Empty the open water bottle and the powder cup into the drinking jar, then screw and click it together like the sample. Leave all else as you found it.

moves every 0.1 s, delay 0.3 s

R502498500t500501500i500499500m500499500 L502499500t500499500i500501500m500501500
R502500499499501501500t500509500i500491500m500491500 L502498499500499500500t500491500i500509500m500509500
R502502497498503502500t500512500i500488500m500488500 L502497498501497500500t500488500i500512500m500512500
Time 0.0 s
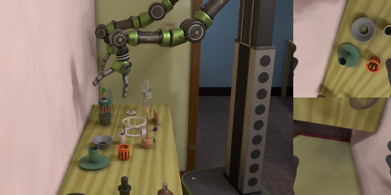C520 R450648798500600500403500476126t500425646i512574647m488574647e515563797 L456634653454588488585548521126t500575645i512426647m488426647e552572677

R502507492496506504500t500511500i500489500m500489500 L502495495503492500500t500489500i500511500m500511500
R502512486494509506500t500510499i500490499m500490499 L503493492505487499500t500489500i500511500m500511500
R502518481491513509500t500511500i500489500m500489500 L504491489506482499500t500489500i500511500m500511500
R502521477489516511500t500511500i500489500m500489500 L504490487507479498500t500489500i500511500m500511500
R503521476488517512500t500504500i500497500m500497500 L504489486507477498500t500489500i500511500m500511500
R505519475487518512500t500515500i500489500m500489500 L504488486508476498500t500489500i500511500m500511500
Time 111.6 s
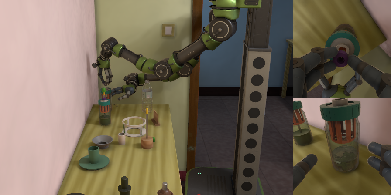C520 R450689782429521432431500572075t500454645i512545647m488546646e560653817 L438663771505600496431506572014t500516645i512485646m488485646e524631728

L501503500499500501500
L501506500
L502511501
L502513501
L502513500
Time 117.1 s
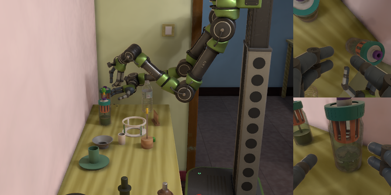C520 R450689781429521432431500572075t500454645i512545647m488546646e560653817 L453656746464593510447471580024t500521646i512480646m488480647e552657709

L546496443492512519500
L547498444492512519500
L548499445492511519500
L548501445492510519500
L548502445492509520500
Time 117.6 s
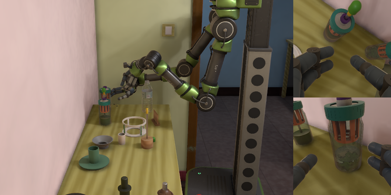C520 R450689781429521432431500572075t500454645i512545647m488546646e559653817 L469653722441580507470470590024t500521646i512480646m488480647e577665699

L547504445492508520500
L546506445492506521500
L544508444492504521500
L542510443491502521500
L539512442491498522500
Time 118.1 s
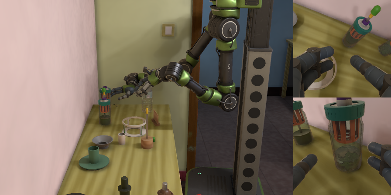C520 R450689781429521432431500572075t500454645i512545647m488546646e559653817 L488653699422562510492474596024t500521646i512480646m488480647e603666703

L535513442491495522500
L529515444491492521500
L522515447491490520500
L516515452491488518500
L512514458492488516500
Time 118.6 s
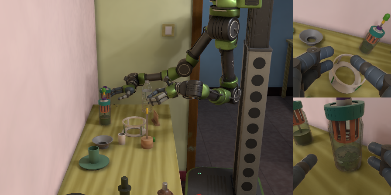C520 R450689782429521432431500572075t500454645i512545647m488546646e559653817 L505657674406534504499486599024t500521646i512480646m488480647e607662721

L509510468494489512500
L506507477496492508500
L504504487
L502502494499498502500
hold
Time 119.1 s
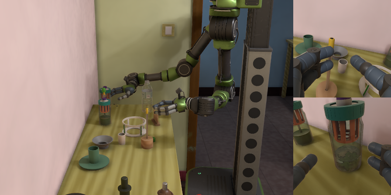C520 R450689781429521432431500572075t500454645i512545647m488546646e559653817 L510661658401513489488495599024t500521646i512480646m488480647e603662724

L501500499
hold
hold
L496500499
L489501498
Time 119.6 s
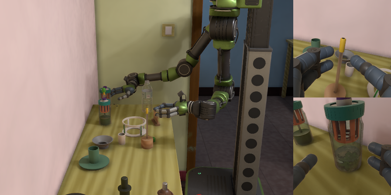C520 R450689781429521432431500572075t500454645i512545647m488546646e559653817 L511662655402509485485496599024t500521646i512480646m488480647e602662725

L480501497
L474502496
L475502496
L479501497
L487501498
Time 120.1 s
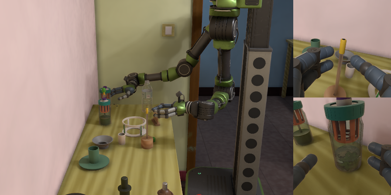C520 R450689781429521432431500572075t500454645i512545647m488546646e559653817 L508662654402509485485496599024t500521646i512480646m488480647e603663723

L494500499
hold
hold
hold
Lt500495500i500504500m500505500
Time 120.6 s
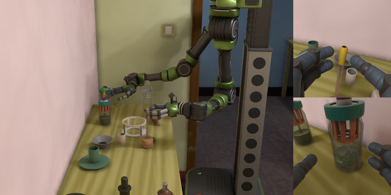C520 R450689781429521432431500572075t500454645i512545647m488546646e559653817 L500663653402509485485496599024t500521646i512480646m488480647e603664717

hold
Lt500495500m500506500
Lt500495500i500504501m500506500
Lt500495500i500504501m500506500
Lt500495500i500505500m500506500
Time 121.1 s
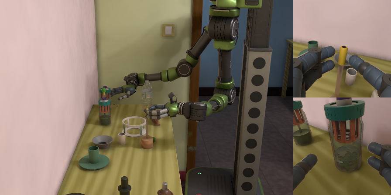C520 R450689781429521432431500572075t500454645i512545647m488546646e559653817 L500663653402509485485496599017t500517646i512483646m488484647e603664717

Lt500495500i500506500m500506500
Lt500500499i500506499m500501499
Lt500498499i500501499m500503498
Lt500494497i500502498m500505497
Lt500491497i500503498m500506498
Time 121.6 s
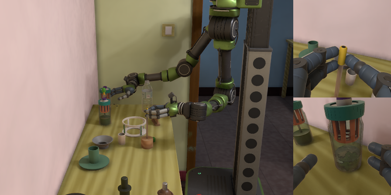C520 R450689781429521432431500572075t500454645i512545647m488546646e559653817 L500663653402509485485496599007t500512646i512488647m488489648e603664717

hold
Lt500493498
Lt500494498i500504499m500507498
hold
hold
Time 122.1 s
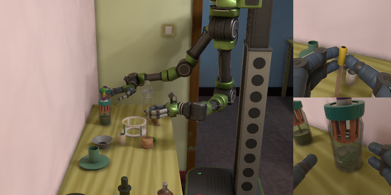C520 R450689781429521432431500572075t500454645i512545647m488546646e559653817 L500663653402509485485496599006t500511645i512488646m488489647e603664717

L501493500
L501485500
L501474500
L500465502
L496461511500501500500
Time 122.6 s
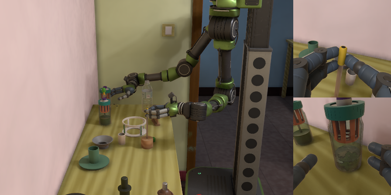C520 R450689781429521432431500572075t500454645i512545647m488546646e559653817 L500663653402509485485496599006t500511646i512488647m488489647e603664717

L489460523500503500500
L482463537500506501500
L476466548500507501500
L473469555500508501500
L472472559500507501500
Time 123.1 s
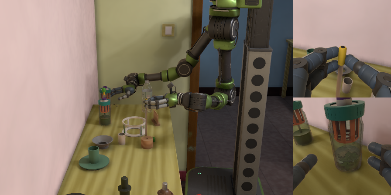C520 R450689781429521432431500572075t500454645i512545647m488546646e559653817 L498650655401509486485496599005t500511646i512488647m488489647e603664716

L471474560500507501500
L470476561500507501500
L470478562500507500500
L470479562500507500500
L469480562500507500500
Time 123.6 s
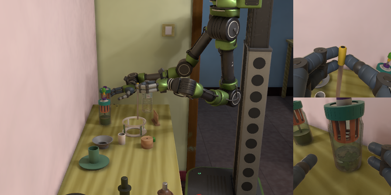C520 R450689781429521432431500572075t500454645i512545647m488546646e559653817 L487638677401509495495496600005t500511646i512488647m488489647e608664711

L469481563500507501500
L469483563500506501500
L469484563500506500500
L468485563500506500500
L468487564500506500500
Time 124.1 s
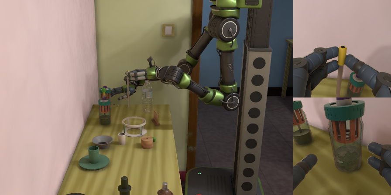C520 R450689781429521432431500572075t500454645i512545647m488546646e559653817 L475630702400509504503496600005t500511646i512488647m488489647e603666702

L468488564500507500500
L468489564500507500500
L468491564500507500500
L468493564500507500500
L468495564500507500500
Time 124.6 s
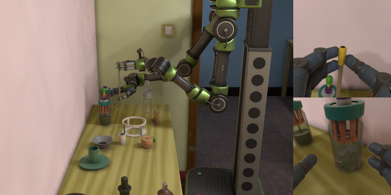C520 R450689781429521432431500572075t500454645i512545647m488546646e559653817 L462624727401509511511496599005t500511646i512488647m488489647e588666699

L468497563500507500500
L470500560500507500500
L472503555500507500500
L479503543500506500500
L486503530
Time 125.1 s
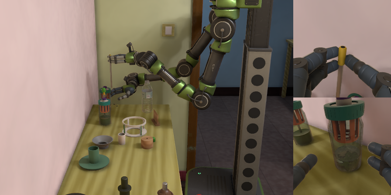C520 R450689781429521432431500572075t500454645i512545647m488546646e559653817 L448622753403509520520496598005t500511646i512488647m488489647e569664705

L493501516
hold
L500499502500501500500
L500500500
hold
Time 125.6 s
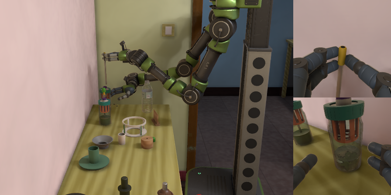C520 R450689782429521432431500572075t500454645i512545647m488546646e560653817 L439623771404509527527496596005t500511646i512488647m488489647e559660711

hold
L499503500498500501500
L497508502496500501500
L497512502
L498516502
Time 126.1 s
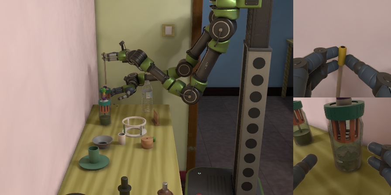C520 R450689782429521432431500572075t500454645i512545647m488546646e559653817 L439623771404509528528496596005t500511646i512488647m488489647e559660711

L500523500
L501530500
L501538499
L501544500
L500544499t500497499i500503499
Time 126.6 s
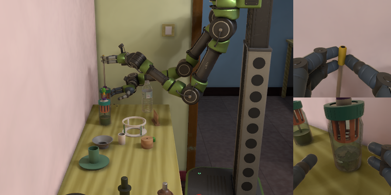C520 R450689782429521432431500572075t500454645i512545647m488546646e559653817 L438629772404509528528500596005t500511646i512488647m488489647e560660711

L501544499
L502545499
L502544499t500498500
L501541500
L501537500i500501500m500502500
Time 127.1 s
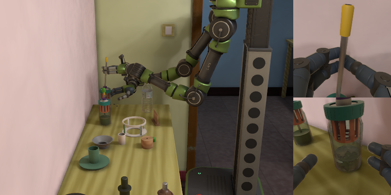C520 R450689782429521432431500572075t500454645i512545647m488546646e559653817 L438647772404509528528500596000t500506644i512493645m488495645e565662709

L501528500
L501519499t500498499i500502500m500503499
L501510499
Lm500503499
hold
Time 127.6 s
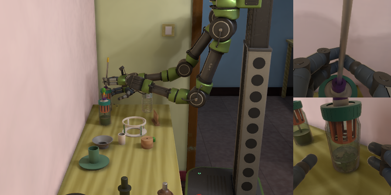C520 R450689782429521432431500572075t500454645i512545647m488546646e559653817 L438662772404509528528500596000t500505644i512493645m488495646e567663708

hold
hold
hold
hold
hold
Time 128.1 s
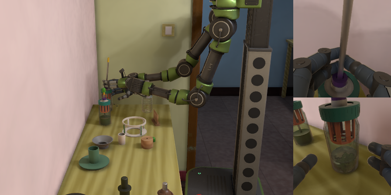C520 R450689782429521432431500572075t500454645i512545647m488546646e559653817 L438664772404509527528500596000t500505644i512494645m488495646e567663708

L501498500
hold
hold
L501499500
hold
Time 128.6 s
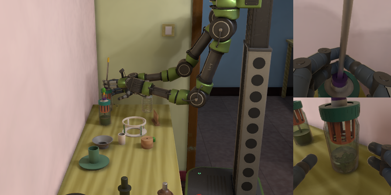C520 R450689782429521432431500572075t500454645i512545647m488546646e559653817 L438664772404509527528500596000t500505644i512494645m488495646e567663708

hold
Lt500499500m500502499
Lt500504501i500496501m500496500
Lt500510501i500492501m500491500
Lt500512501i500490501m500489501
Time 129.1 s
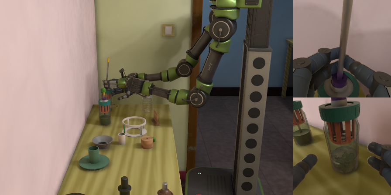C520 R450689782429521432431500572075t500454645i512545647m488546646e559653817 L438663772404509528528500596000t500505644i512494645m488495646e567663708

hold
hold
Lt500501500
hold
hold
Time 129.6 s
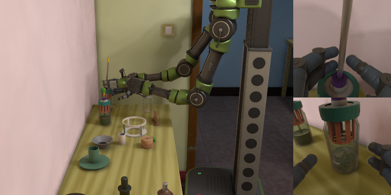C520 R450689782429521432431500572075t500454645i512545647m488546646e559653817 L438663772404509528528500596015t500517645i512485646m488485647e567663708

hold
L503493499500500501500t500504500i500496500m500495500
L504485499500500502500
L507471498501500503500t500504500
L509459497502500504500
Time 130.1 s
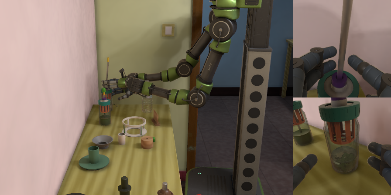C520 R450689782429521432431500572075t500454645i512545647m488546646e559653817 L438663772404509528528500596016t500517645i512484647m488484647e567663708

L511450496504500504500
L512445495504500504500
L512444495504500505500
L512447495503500505500
L510456496503500504500
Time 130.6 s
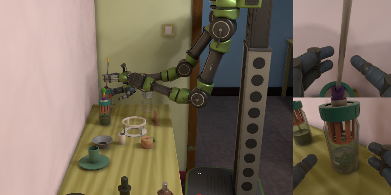C520 R450689782429521432431500572075t500454645i512545647m488546646e559653817 L440652771404505528528499596025t500521645i512480647m488479647e568663707

L508467497502500503500
L505480498
hold
hold
hold
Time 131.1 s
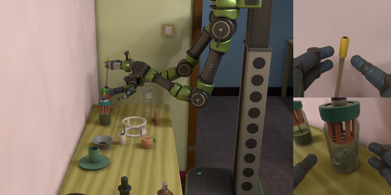C520 R450689782429521432431500572075t500454645i512545647m488546646e559653817 L444633769404499528528496596025t500522645i512480647m488479647e569663707

hold
hold
L502499499t500496500i500504500m500505500
Lt500495500i500505500
Li500505500m500506500
